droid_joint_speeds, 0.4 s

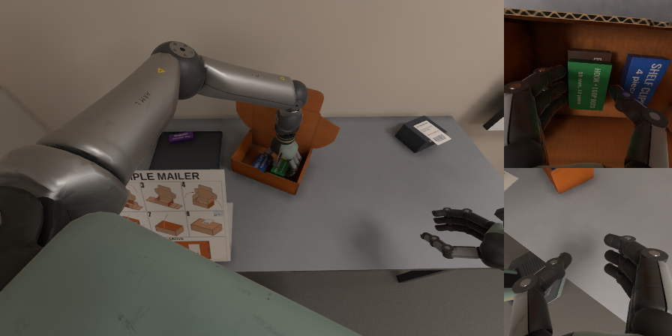R joints 69 91 -88 118 -34 20 148, 468 -302 179, 35 66 -67, 89 -47 0, 44, tips 0 -31 145, 23 30 147, 0 30 146, -23 30 146. L joints 88 18 -115 72 -64 6 55, 599 125 38, 1 -1 -100, 3 100 -1, 57, tips 0 38 145, 23 -37 147, 0 -36 146, -23 -36 146. Torso joints 754. Base. Head 24 54. Camera 121 28 690, 53 24 -81, 41 -91 0

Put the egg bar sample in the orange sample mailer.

[0.00, 0.00, 0.00, 0.00, 0.00, 0.00, 0.00, 0.65, 0.000, 0.000, 0.000, 0.000, 0.000, 0.000, 0.000, 0.000, 0.000, 0.000, 0.000, 0.000, 0.30, 0.10, 0.07, 0.26, -0.20, 0.13, 0.10, 0.53, 0.000, 0.000, 0.000, 0.000, 0.000, 0.000, 0.000, -0.003, 0.000, 0.000, -0.004, 0.000, 0.001, 0.000, 0.000, 0.000, 0.00, 0.00]
